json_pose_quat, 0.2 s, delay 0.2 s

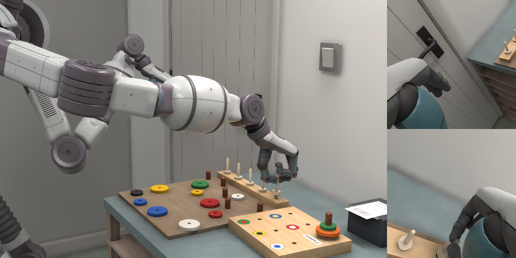R 903 -255 78, 0 -1 -100, 97 26 0, 0, tips 24 46 132, 28 69 135, 9 54 87. L 561 217 207, 0 0 -100, -100 0 0, 119, tips 21 13 152, 30 -130 154, 6 -130 154. Base. Camera 633 -1710 571, 2 97 -22, 100 -2 0
{"right": {"position": [0.903, -0.255, 0.078], "rotation": [0.003, 0.609, 0.793, -0.004], "gripper": 0.000, "thumb": [0.024, 0.046, 0.132], "index": [0.028, 0.069, 0.135], "middle": [0.009, 0.054, 0.087]}, "left": {"position": [0.561, 0.217, 0.207], "rotation": [0.002, -0.708, 0.707, -0.001], "gripper": 0.119, "thumb": [0.021, 0.013, 0.152], "index": [0.030, -0.130, 0.154], "middle": [0.006, -0.130, 0.154]}, "base": [0.000, 0.000, 0.000]}

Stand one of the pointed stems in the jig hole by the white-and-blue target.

{"right": {"position": [0.900, -0.311, 0.113], "rotation": [0.007, 0.642, 0.767, -0.002], "thumb": [0.025, 0.049, 0.131], "index": [0.028, 0.066, 0.133], "middle": [0.009, 0.054, 0.082]}}
